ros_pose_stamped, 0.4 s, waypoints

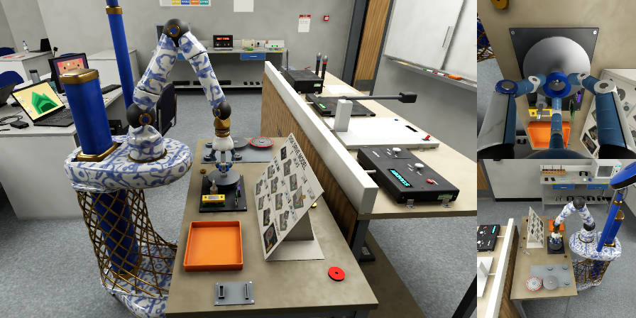R 374 50 906, 1 -1 -100, 95 -32 1, 40, tips 0 -27 146, 25 14 146, -24 14 146. Base. Camera 593 -992 1512, -13 87 -47, 99 15 0
pose: {position: {x: 0.3736, y: 0.0499, z: 0.9056}, orientation: {x: 0.813, y: 0.582, z: -0.001, w: 0.007}}
gripper: {position: 0.0395}
thumb: {thumb_x: 0.0000, thumb_y: -0.0272, thumb_z: 0.1460}
index: {index_x: 0.0251, index_y: 0.0139, index_z: 0.1459}
middle: {middle_x: -0.0236, middle_y: 0.0139, middle_z: 0.1460}
base: {forward: 0.0000, left: 0.0000, turn_left: 0.000}

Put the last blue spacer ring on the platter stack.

pose: {position: {x: 0.3742, y: 0.0501, z: 0.8915}, orientation: {x: 0.813, y: 0.582, z: 0.002, w: 0.004}}
gripper: {position: 0.0249}
thumb: {thumb_x: 0.0000, thumb_y: -0.0171, thumb_z: 0.1425}
index: {index_x: 0.0130, index_y: 0.0076, index_z: 0.1414}
middle: {middle_x: -0.0112, middle_y: 0.0066, middle_z: 0.1407}
base: {forward: 0.0000, left: 0.0001, turn_left: 0.000}
